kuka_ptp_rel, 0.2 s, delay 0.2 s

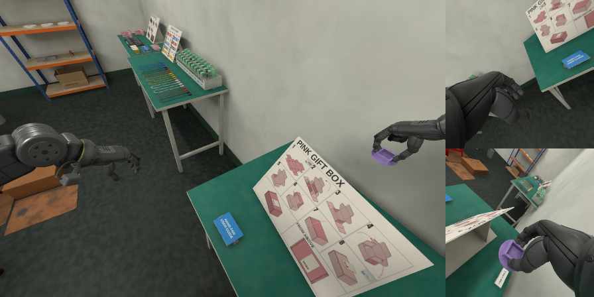R joints 65 91 -57 100 108 -64 -26, 458 -439 337, -1 1 -100, 85 53 0, 29, tips 13 15 105, 20 57 105, 6 57 105, -9 36 47, -18 35 43. L joints 85 85 -88 124 91 -51 -6, 432 273 271, 0 0 -100, -71 70 0, 31, tips 13 -18 104, 17 -61 105, 3 -61 105, -10 -62 102, -23 -63 91. Torso joints 807. Base. Camera 134 0 680, 70 0 -71, 0 -100 0

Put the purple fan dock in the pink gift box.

R: PTP_REL {A1 -0.18, A2 -1.17, A3 0.85, A4 7.26, A5 -3.22, A6 0.77, A7 7.00}
R: GRIP(14.5)
L: GRIP(30.7)
